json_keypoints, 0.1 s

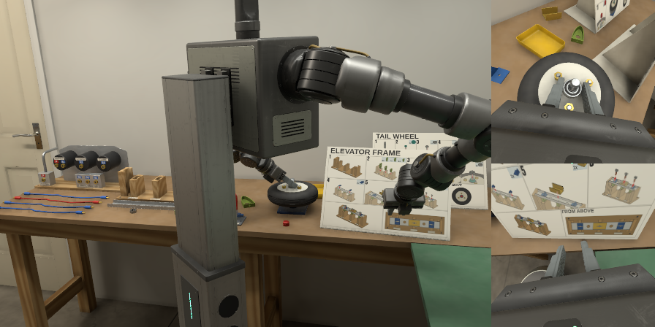R 484 -150 916, 45 54 -71, 77 -64 0, 30. L 428 298 909, 73 -24 -64, -31 -95 0, 34. Base. Camera -588 -946 1444, 52 81 -27, 83 -55 -5
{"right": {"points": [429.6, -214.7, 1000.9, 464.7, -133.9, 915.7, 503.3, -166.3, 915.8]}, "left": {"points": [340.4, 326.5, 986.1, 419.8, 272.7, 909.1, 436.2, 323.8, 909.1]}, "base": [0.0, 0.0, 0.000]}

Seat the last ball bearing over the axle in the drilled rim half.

{"right": {"points": [430.3, -214.4, 1001.5, 465.4, -133.6, 916.2, 504.0, -166.0, 916.3]}, "left": {"points": [340.1, 327.1, 989.4, 424.0, 288.7, 912.0, 430.4, 308.0, 912.0]}}
